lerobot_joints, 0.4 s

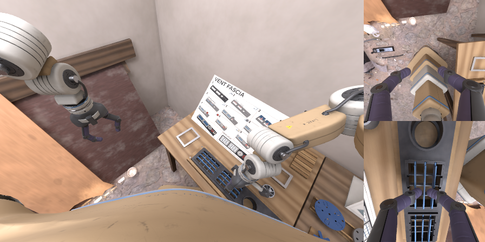R joints 81 24 -121 132 -66 -28 58, 193 -198 66, -4 3 -100, -72 70 5, 8, tips 0 -13 146, 0 12 146. L joints 112 50 -102 133 -84 12 -55, 294 298 248, 0 0 -100, 67 -74 0, 50, tips 0 34 146, 0 -33 147. Torso joints 606. Base. Camera 89 7 645, 58 4 -81, 8 -100 0
{"right_j1.pos": 80.9, "right_j2.pos": 23.9, "right_j3.pos": -121.0, "right_j4.pos": 132.2, "right_j5.pos": -65.9, "right_j6.pos": -27.9, "right_j7.pos": 57.9, "right_grip.pos": 6, "right_thumb_x.pos": 0.0, "right_thumb_y.pos": -12.7, "right_thumb_z.pos": 145.8, "right_index_x.pos": 0.0, "right_index_y.pos": 12.0, "right_index_z.pos": 146.4, "left_j1.pos": 111.5, "left_j2.pos": 50.1, "left_j3.pos": -102.5, "left_j4.pos": 133.4, "left_j5.pos": -83.7, "left_j6.pos": 12.4, "left_j7.pos": -55.2, "left_grip.pos": 40, "left_thumb_x.pos": 0.0, "left_thumb_y.pos": 33.5, "left_thumb_z.pos": 146.2, "left_index_x.pos": 0.0, "left_index_y.pos": -33.3, "left_index_z.pos": 146.9, "t1.pos": 606.0, "forward.pos": 0.0, "left.pos": 0.0, "turn_left.pos": 0.0}

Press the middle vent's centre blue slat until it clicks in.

{"right_j1.pos": 80.9, "right_j2.pos": 28.9, "right_j3.pos": -119.2, "right_j4.pos": 132.7, "right_j5.pos": -62.4, "right_j6.pos": -24.1, "right_j7.pos": 51.6, "right_grip.pos": 6, "right_thumb_x.pos": 0.0, "right_thumb_y.pos": -12.0, "right_thumb_z.pos": 145.8, "right_index_x.pos": 0.0, "right_index_y.pos": 11.5, "right_index_z.pos": 146.3, "left_j1.pos": 111.5, "left_j2.pos": 50.1, "left_j3.pos": -102.5, "left_j4.pos": 133.4, "left_j5.pos": -83.7, "left_j6.pos": 12.4, "left_j7.pos": -55.2, "left_grip.pos": 40, "left_thumb_x.pos": 0.0, "left_thumb_y.pos": 33.8, "left_thumb_z.pos": 146.4, "left_index_x.pos": 0.0, "left_index_y.pos": -33.4, "left_index_z.pos": 146.8, "t1.pos": 606.0, "forward.pos": 0.0, "left.pos": 0.0, "turn_left.pos": 0.0}
